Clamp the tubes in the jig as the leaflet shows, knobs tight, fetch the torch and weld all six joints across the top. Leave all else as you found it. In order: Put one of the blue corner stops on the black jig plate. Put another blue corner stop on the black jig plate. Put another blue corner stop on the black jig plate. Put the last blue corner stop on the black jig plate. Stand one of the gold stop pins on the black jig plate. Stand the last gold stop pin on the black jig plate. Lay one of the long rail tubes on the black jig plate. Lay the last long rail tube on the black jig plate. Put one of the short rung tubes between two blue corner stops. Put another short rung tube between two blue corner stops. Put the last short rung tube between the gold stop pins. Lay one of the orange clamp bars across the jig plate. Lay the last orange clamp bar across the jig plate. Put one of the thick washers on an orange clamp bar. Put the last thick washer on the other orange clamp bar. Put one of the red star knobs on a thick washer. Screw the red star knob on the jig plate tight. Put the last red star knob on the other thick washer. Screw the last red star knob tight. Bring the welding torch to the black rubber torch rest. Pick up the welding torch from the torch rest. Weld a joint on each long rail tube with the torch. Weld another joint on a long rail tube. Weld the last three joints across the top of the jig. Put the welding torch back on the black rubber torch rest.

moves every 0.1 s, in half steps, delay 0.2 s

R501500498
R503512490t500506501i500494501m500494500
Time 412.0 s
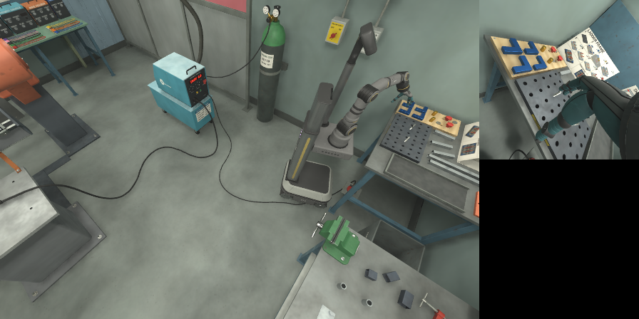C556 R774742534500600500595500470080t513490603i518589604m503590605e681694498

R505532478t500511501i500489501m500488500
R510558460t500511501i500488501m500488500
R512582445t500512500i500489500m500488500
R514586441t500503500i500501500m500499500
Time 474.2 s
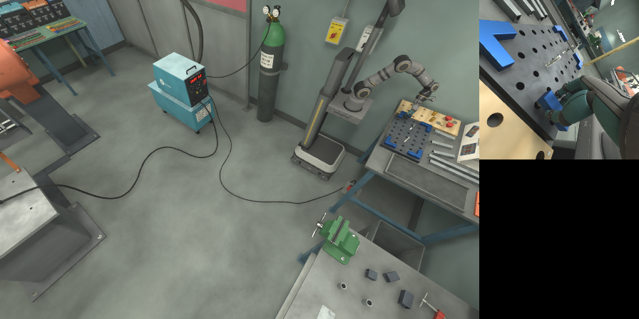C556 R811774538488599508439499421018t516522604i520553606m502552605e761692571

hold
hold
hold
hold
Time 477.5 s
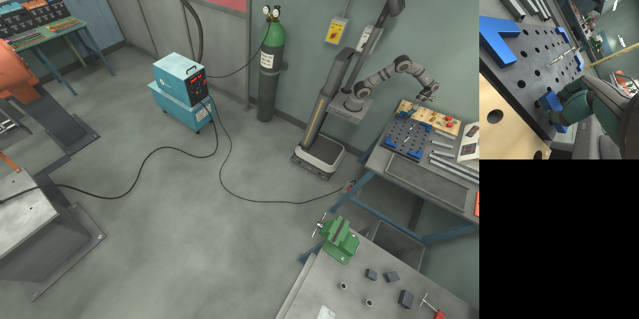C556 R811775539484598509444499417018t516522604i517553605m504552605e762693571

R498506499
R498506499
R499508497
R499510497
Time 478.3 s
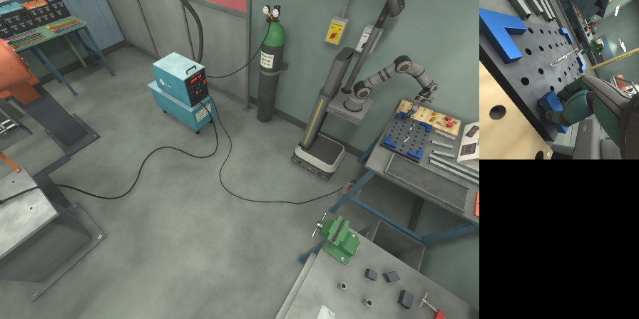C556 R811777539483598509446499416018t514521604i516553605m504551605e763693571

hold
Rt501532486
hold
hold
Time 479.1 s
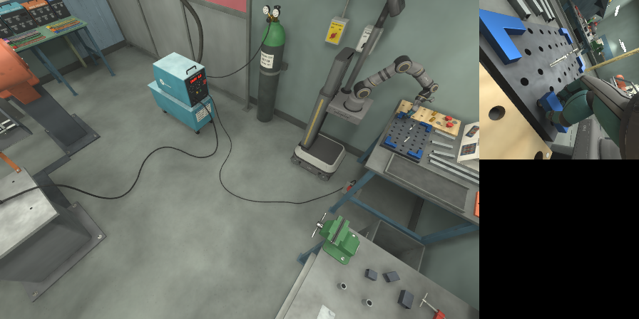C556 R811776539483598509445499416018t513521604i516553605m504552605e763693571

R498492499502500501500
hold
R499498497
hold
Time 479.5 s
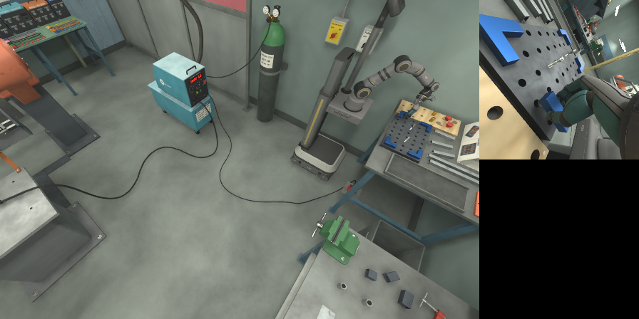C556 R811774539483598510445499416018t513522604i516553605m504552605e762692571

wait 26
R499500497
R501504498502498501500
R502508496504498502500
R502510496
hold
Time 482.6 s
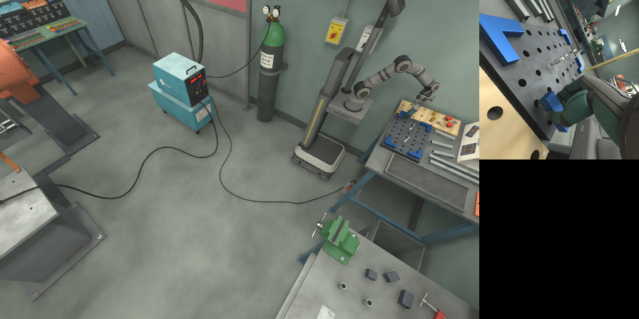C556 R811774539483598510446499416018t513522604i516553605m504552605e762692571

R499506497
R499506497
R499506497
R498508499
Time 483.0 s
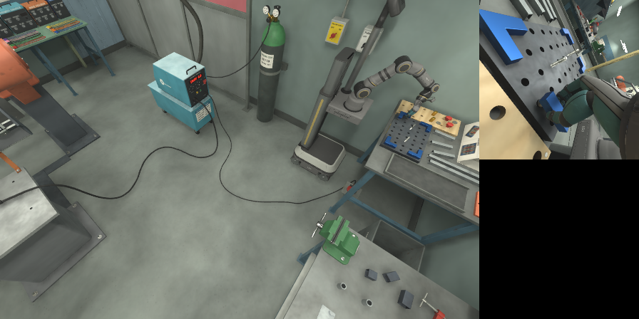C556 R811776538482598511446500416018t513522604i516553605m504552606e763693570

R498510499
R498514499
R499516497
R499514497
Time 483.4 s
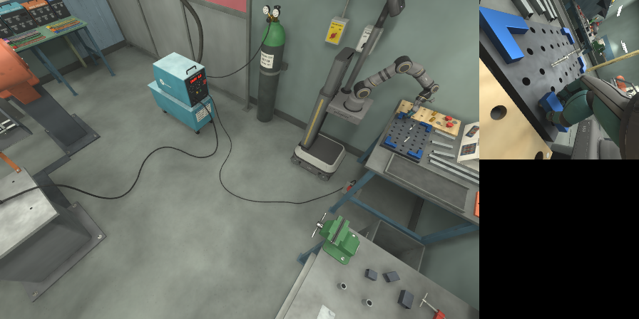C556 R811778538482598511446500416018t512521604i516553605m504552606e764694570

R499514497
R498510499
R498506499
hold
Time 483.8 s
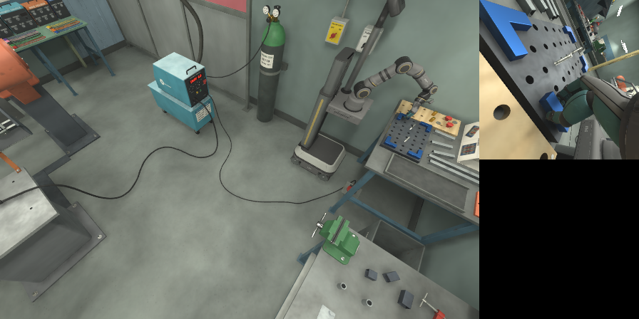C556 R811780538482598511446500416018t512521604i516553605m504552606e765694570

hold
Rt501517495i500489496m500495498
Rt501500500i500499500m500499500
R501500498t500499500i500501500m500501500
Rt500499500i500501500m500502500
R501498498t500499500i500502500m500502500
R501494498t500498500i500503500m500503500
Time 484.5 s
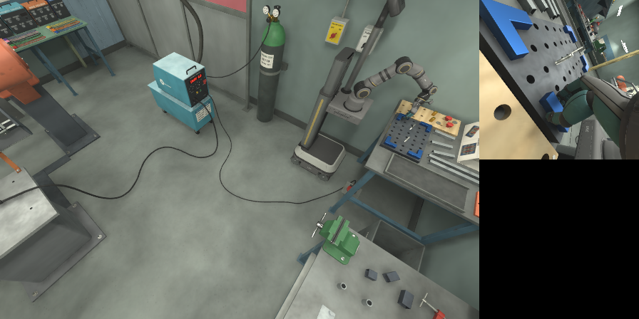C556 R811780538482598511446500416022t513519604i516554606m503553606e765695570

R502476496t500493500i500509500m500509500
R510458494500496500500t500489500i501513500m500514500
R533450490500478496500t500492500
R560456487502458492500t500496500
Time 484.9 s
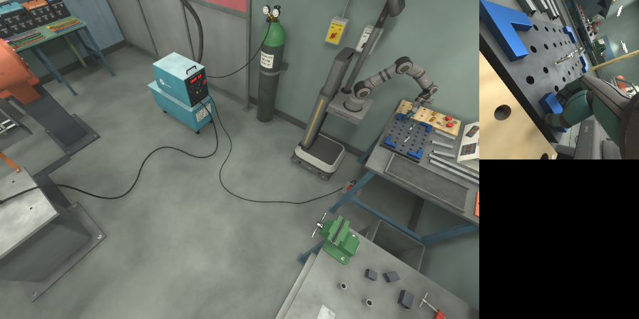C556 R812778538482598511447500416036t512514605i517563606m503562606e764694570

R586470485501434489500m500502499
R604482481500420487500
R615490481500410484500
R621494479499406481500
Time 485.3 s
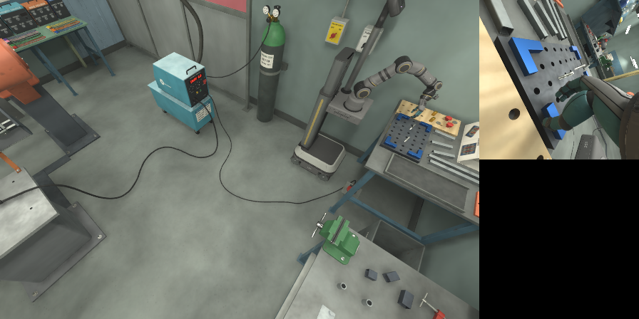C556 R820773536484598508466502406046t512509604i517569606m503569605e763694570

R622496480500404479500
R621496479500406479500
R609496480501412482500
R596496482500422484500
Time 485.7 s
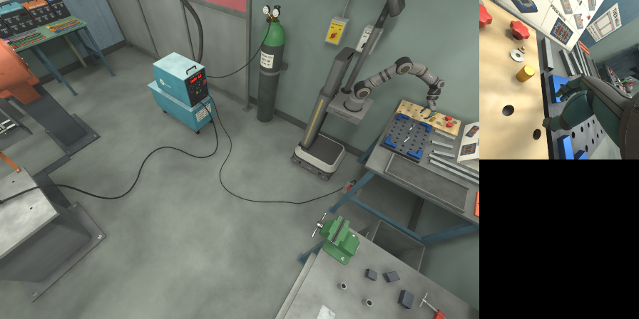C556 R839772533490599502515503401046t512509604i517569606m503568605e765695570

R574496486500440487500
R554496489501456489500
R532498492501474494500
R516498495500486496500
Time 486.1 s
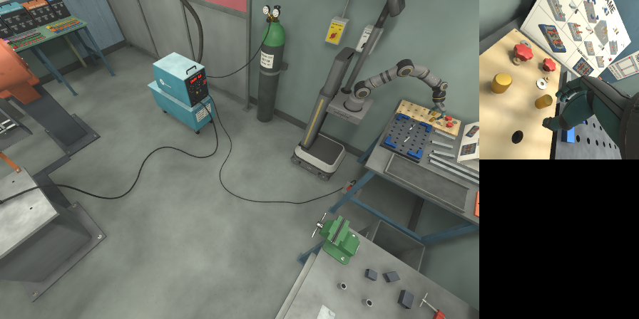C556 R854771530497600500552501415046t512509604i517569606m503568605e766697566

hold
hold
hold
R498514499t500503500i500497500m500497500
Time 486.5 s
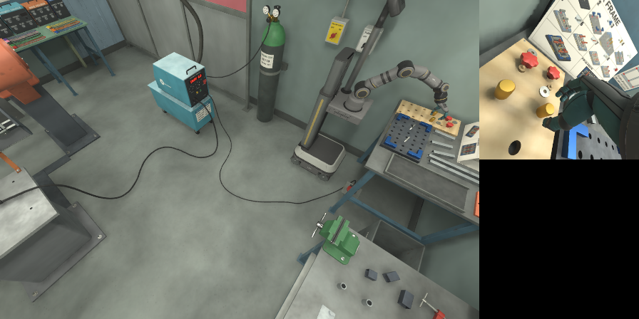C556 R857771530499600499559500420046t512509604i517569606m503568605e767697564

R498528499501500498500t500506500i500495500m500495500
R498538499
R501536498t500505500i500495500m500495500
R501524498t500504500i500494500m500495500
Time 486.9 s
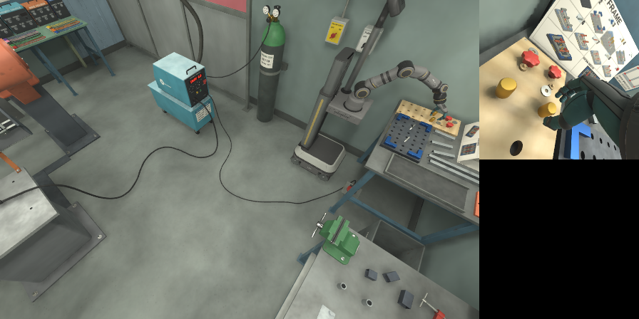C556 R857774530500600500560500420040t512513605i517566606m503565605e767698564

Rt500504500i500494500m500495500
R498506499t500504500i500494500m500495500
Rt500504500i500494500m500495500
Rt500504500i500494500m500495500
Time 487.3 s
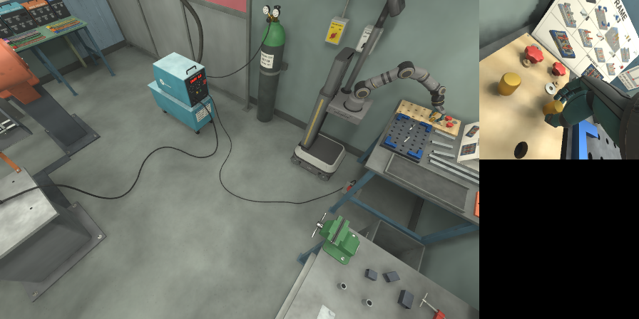C556 R857778530500600500559500420028t513518605i517558606m503559605e769699564

Rt500505500i500494500m500495500
Rt500505500i500499499m500495500
Rt500500499m500495500
Rt500504499i500495499m500500499
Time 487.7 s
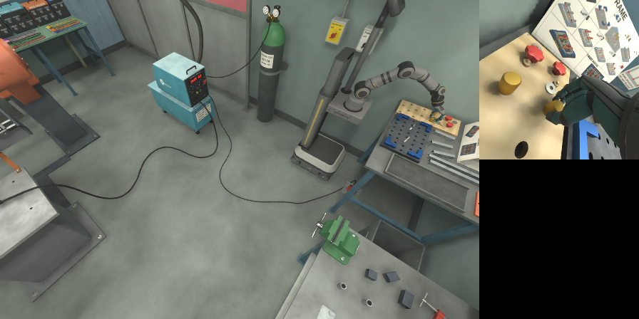C556 R857778530500600500559500420020t513521605i517554606m503554605e769699564

R499496497t501509498i500491499m500499499
R498482499t501511497i500491498m500498498
R498464499
R496438498t501511498m500497499
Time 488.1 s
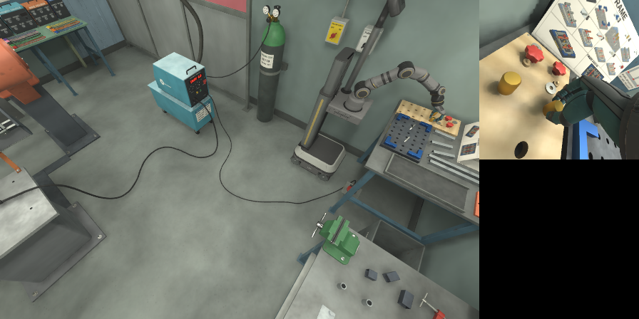C556 R857777530500600500559500420019t513522604i518553606m503554605e768699564

R489422492i499492498
R452428467t501511497i499491497m500497499
R413448443t501513497i499490497m501496499
R375472420t501514496i499489497
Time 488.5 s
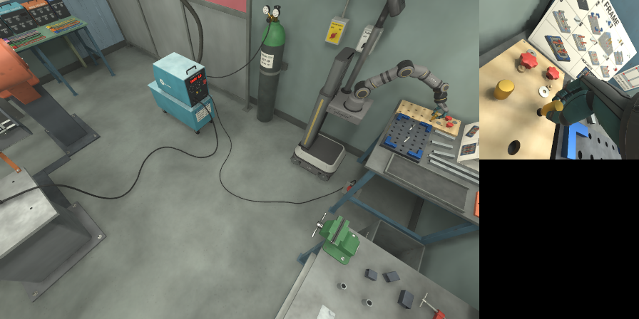C556 R855768529500600500559500420018t513522605i518553606m503553605e764695564

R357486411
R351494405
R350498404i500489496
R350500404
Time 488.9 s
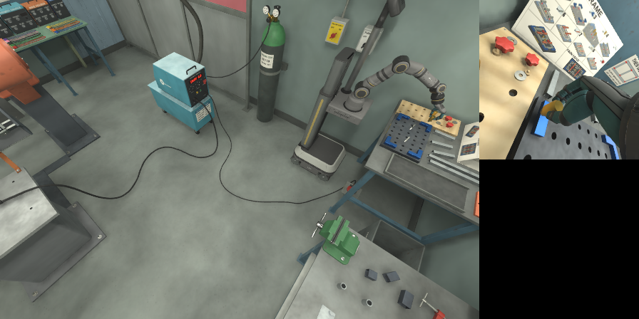C556 R838764518501600500560499420018t513522605i517552606m504553605e754689563

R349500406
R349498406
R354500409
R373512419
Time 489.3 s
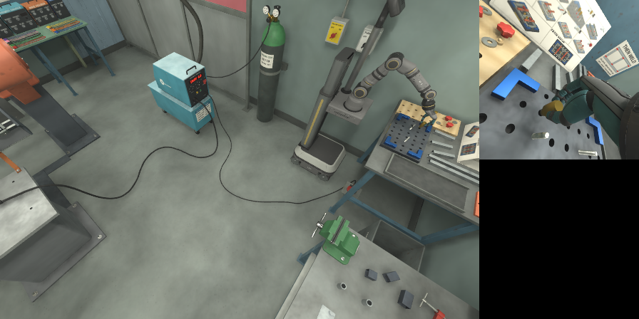C556 R812764502501600500560500420017t512522605i518552606m504553605e738683564

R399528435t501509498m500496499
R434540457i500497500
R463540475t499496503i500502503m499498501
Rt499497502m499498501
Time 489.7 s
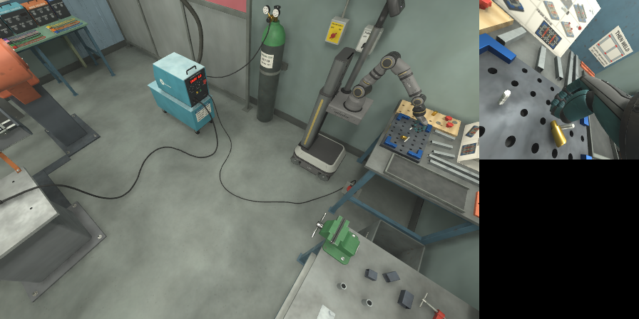C556 R795767491501600500560500420000t513534602i518543603m504549604e734682563

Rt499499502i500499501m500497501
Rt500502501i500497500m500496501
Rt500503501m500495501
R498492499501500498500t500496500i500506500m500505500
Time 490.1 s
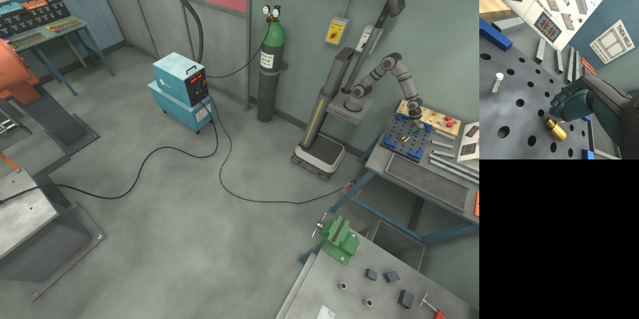C556 R793771490500600500560500420000t513532604i518544605m503546605e734683562

R491472495506500494500t500490500i500513500m500511499
R482458490510502485500t500484499i500517500m500518499
R466460484520504472500t500483500i500518500m500513500
R453476477528504461500m500512500
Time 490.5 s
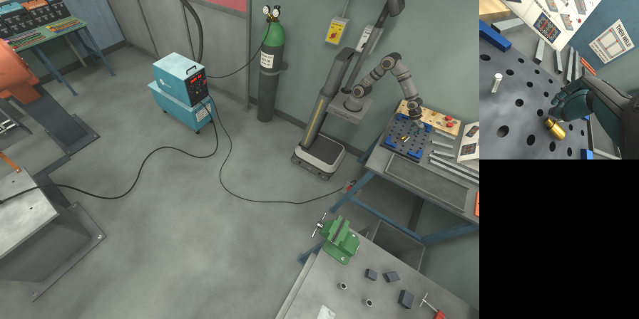C556 R792769490502600501559500420010t513528605i518550605m503551605e734682562

R441490470537506449500
R427496462543506437500i500503500e464512446
R419504456547508427500
R419520456545508426500
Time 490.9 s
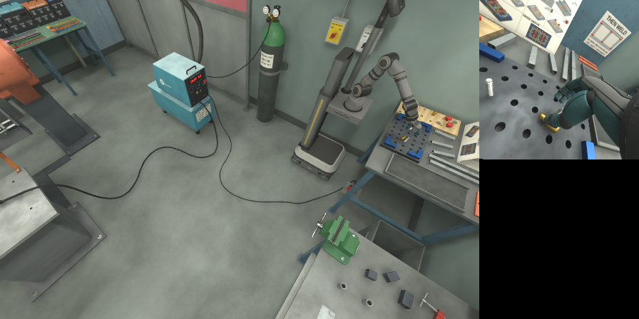C556 R784765487525595519557502418039t512513605i518565605m503565605e729682560

R430536462537508436500
R453548474526506457500
R475552487513504475500
R498546499
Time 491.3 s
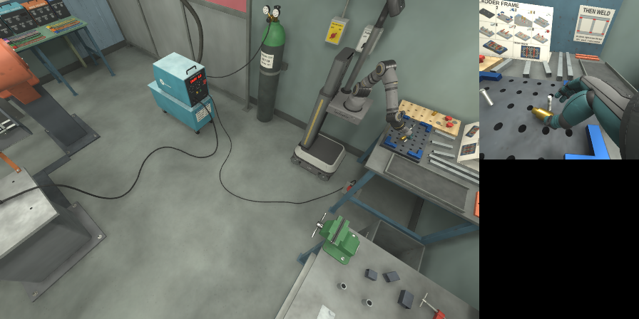C556 R774769481556575536554500416040t512513605i518566605m503566605e721688546

R509538505
R515532510
R517528511
R515528515
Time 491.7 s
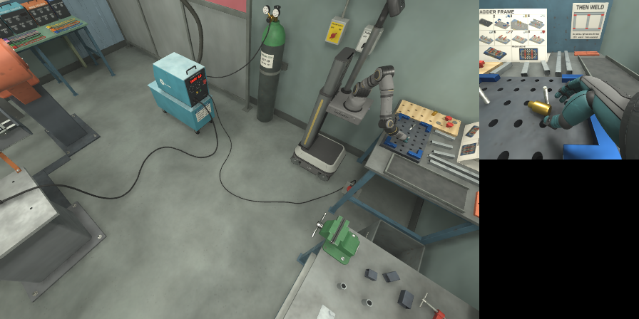C556 R774775481560571537553500415040t512513605i518566605m503566605e720691541

R512522516502502501500
R506514522500508500500
R500508525500514500500
R497502526500522500500
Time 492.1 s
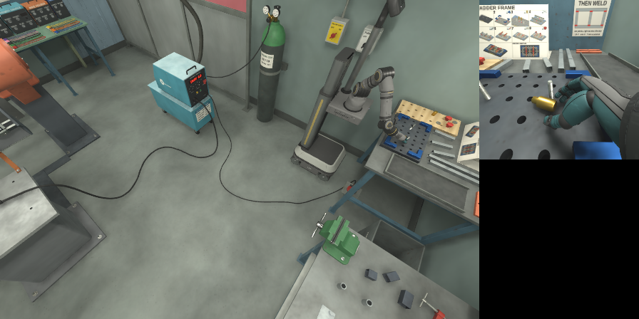C556 R776779484560571537552500415040t512513605i518566605m503566605e720691540

R499502522500524500500
R500500513
hold
R499500502
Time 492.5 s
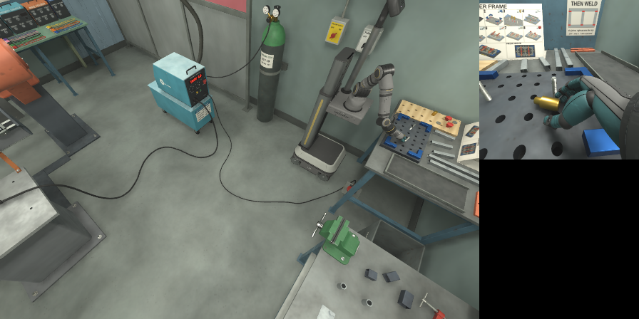C556 R776779487564571530542500409040t512513605i518566605m503566605e720688544

hold
hold
hold
hold
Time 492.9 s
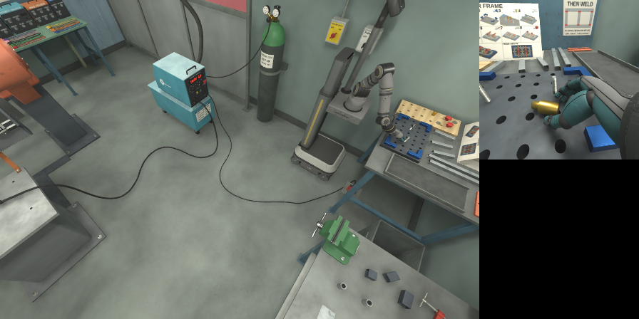C556 R776779487565571529541500409040t512513605i518566605m503566605e720688545

R504500502502492501500t500503500i500498500m500499500
R504500505502484501500t500506500i500495500m500495500
R506500506502478501500t500506500i500495500
R504500505500478500500t500505500i500494500m500496500
R504500502500484500500t500505500i500494500m500496500
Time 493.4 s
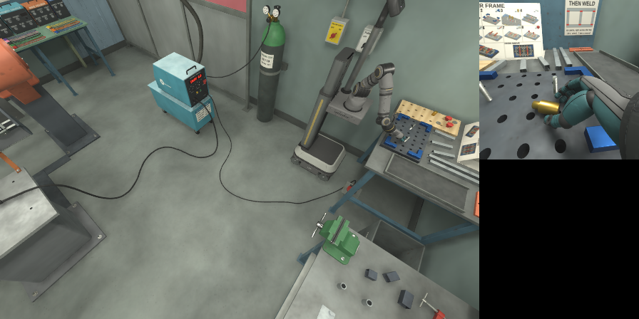C556 R776779488563571532545500411034t513516605i518563606m503563605e720689544

Rt500505500i500494500m500496500
Rt500505500i500494500m500496501
Rt500505500i500494500m500496501
Rt500500499i500499500m500495500
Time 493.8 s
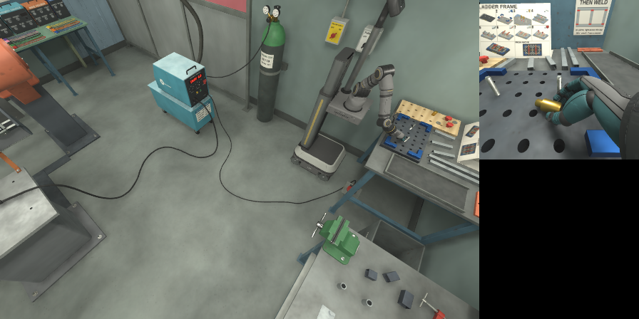C556 R777779489560571537552500415023t513522605i518556606m503558605e720690542

Rm500494499
Rt500500499m500496499
R502498501t501509498i500493498m500499499
R502484501t501516497i499489497m500498499
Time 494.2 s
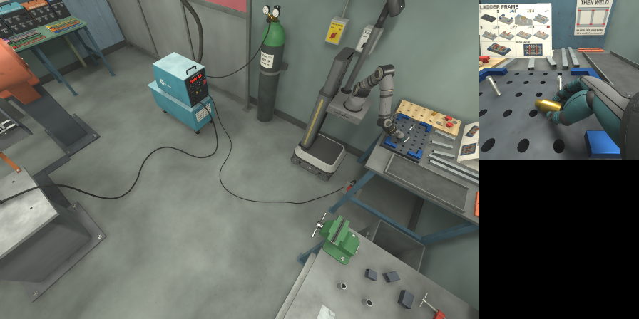C556 R777779489560571537553500415021t512521604i518555606m504554606e720690542

R502464501t502521495i499487496m500496498
R500434500499500502500t502519495m500495498
R503416499498502508500m500494498
R515420501488504530500t502516495
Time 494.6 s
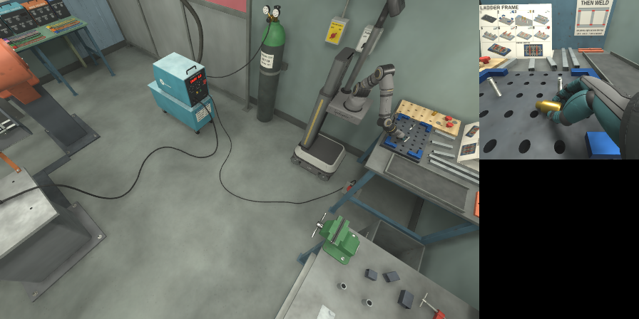C556 R777777489560571537553500415017t512524604i517553605m503555605e721688545

R529438505477508554500
R536462506470510568500
R537478507466510570500
R535486503466510566500
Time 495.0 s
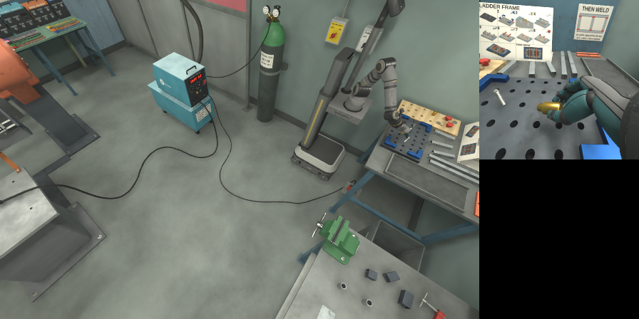C556 R779766489548582532551504414017t512524604i517552605m503555605e726682559

R536488501468508562500
R536490501470508559500
R536492501471508557500
R536496501468510562500
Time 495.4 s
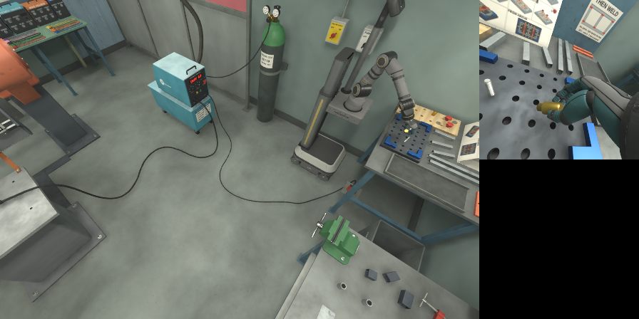C556 R782765490519597517545507411017t512524604i517552605m503555605e728681565

R540498501465512572500
R543500501458512582500
R548500499454514589500
R547506498454514584500
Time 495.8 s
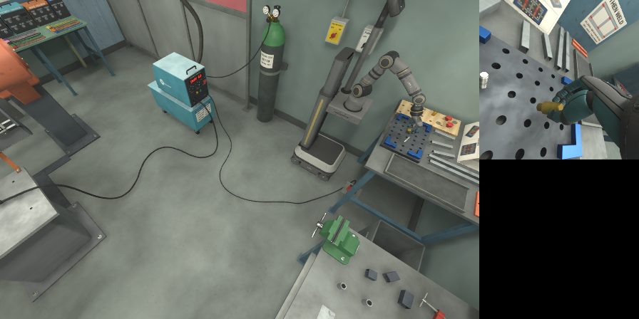C556 R787765491482598501538508408017t512524605i517552605m503555605e734683561

R541518500459512575500
R529532502470510559500
R517542502482506538500
R506538501
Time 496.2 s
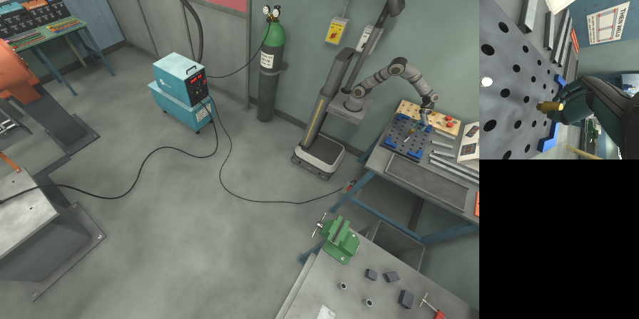C556 R793766490442580483530502405017t512524605i517553605m503555605e750690552

hold
hold
hold
hold
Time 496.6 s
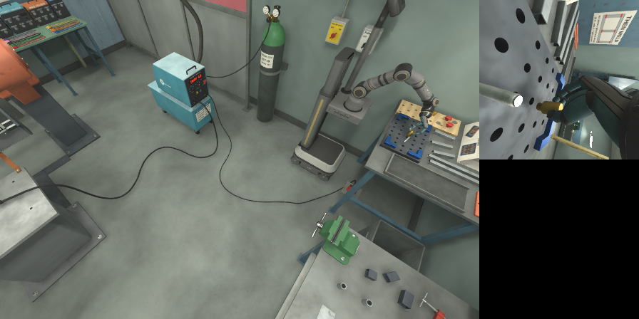C556 R794771490433571480528500404017t512524605i517553605m503555605e755694549

R500500500501500498500
R500500500501500489500e486494497
R500500500504500477500
R498500499505500471500
R500500500504500468500
